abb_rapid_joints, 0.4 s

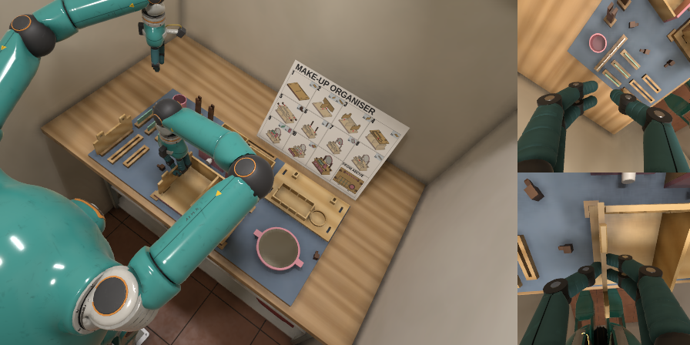R joints 127 42 -96 102 -74 76 -9, 443 -22 98, 0 -7 -100, 2 -100 7, 0, tips 0 -8 144, 12 8 146, -12 8 146. L joints 120 51 -72 57 -82 105 -107, 620 201 245, 0 1 -100, -78 -63 0, 16, tips 0 17 145, 12 -16 146, -12 -16 146. Torso joints 421. Base. Camera 21 -417 1020, 52 17 -84, 55 -81 17
T_ROB_R: MoveAbsJ [126.9,42.3,-95.8,102.4,-73.8,75.9,-8.7], vmax, fine, tool0;
T_ROB_R: g_MoveTo 0.0;
T_ROB_R: Set_thumb [0.0,-8.4,144.4];
T_ROB_R: Set_index [11.5,8.1,146.0];
T_ROB_R: Set_middle [-11.5,8.0,146.0];
T_ROB_L: MoveAbsJ [119.8,50.5,-71.9,56.8,-82.3,105.2,-106.6], vmax, fine, tool0;
T_ROB_L: g_MoveTo 16.2;
T_ROB_L: Set_thumb [0.0,17.3,145.1];
T_ROB_L: Set_index [11.5,-15.7,146.4];
T_ROB_L: Set_middle [-11.5,-16.2,146.3];
Set_torso [421.2];
Set_base [0.0,0.0,0.0];

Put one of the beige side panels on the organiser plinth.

T_ROB_R: MoveAbsJ [126.7,42.3,-96.0,102.4,-73.9,75.7,-8.2], vmax, fine, tool0;
T_ROB_R: Set_thumb [0.0,18.6,127.4];
T_ROB_R: Set_index [11.5,-14.4,133.8];
T_ROB_R: Set_middle [-11.5,-14.6,133.6];
T_ROB_L: g_MoveTo 16.3;
T_ROB_L: Set_thumb [0.0,16.5,145.0];
T_ROB_L: Set_index [11.5,-15.4,146.3];
T_ROB_L: Set_middle [-11.5,-16.3,146.2];
